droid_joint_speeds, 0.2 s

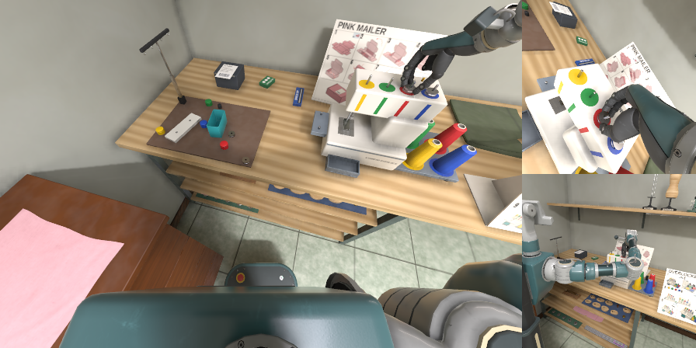R joints 90 73 -68 85 89 -75 -3, 571 -416 260, 0 -1 -100, 97 24 0, 19, tips 15 27 124, 24 63 125, 6 60 125, -10 43 56, -22 42 51. Torso joints 635. Base. Head 0 59. Camera 120 -5 541, 52 0 -86, 0 -100 0

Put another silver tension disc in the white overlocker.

[-0.02, 0.00, 0.00, 0.02, 0.00, 0.02, 0.01, 0.96, -0.006, -0.044, 0.011, 0.003, 0.018, 0.006, 0.000, 0.014, 0.006, 0.000, 0.000, 0.000, 0.000, 0.000, 0.000, 0.000, 0.000, 0.000, 0.00, 0.00, 0.00]
